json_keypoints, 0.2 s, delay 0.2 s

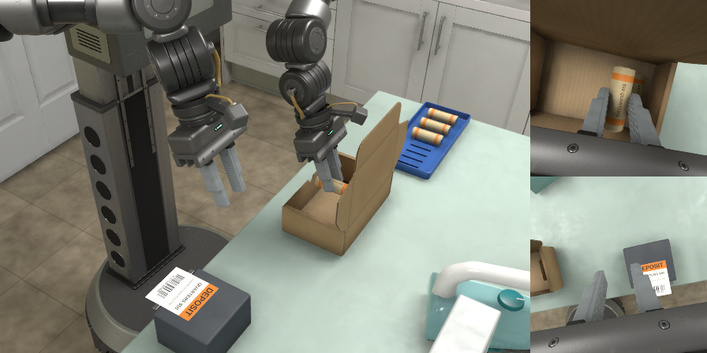R 569 -365 275, 34 2 -94, 7 -100 0, 30. L 577 -70 106, 34 2 -94, 7 -100 0, 24. Base. Camera 1031 -893 863, -47 62 -62, 80 60 0
{"right": {"points": [527.6, -367.0, 387.3, 567.0, -339.5, 274.5, 570.3, -389.6, 274.6]}, "left": {"points": [535.9, -72.2, 219.2, 578.3, -91.9, 106.4, 575.2, -47.7, 106.3]}, "base": [0.0, 0.0, 0.000]}

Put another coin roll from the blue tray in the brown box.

{"right": {"points": [527.3, -367.4, 387.2, 566.7, -339.8, 274.4, 570.0, -390.0, 274.6]}, "left": {"points": [536.5, -69.7, 182.4, 578.5, -83.3, 69.7, 576.3, -51.1, 69.6]}, "base": [-0.1, 0.0, 0.000]}
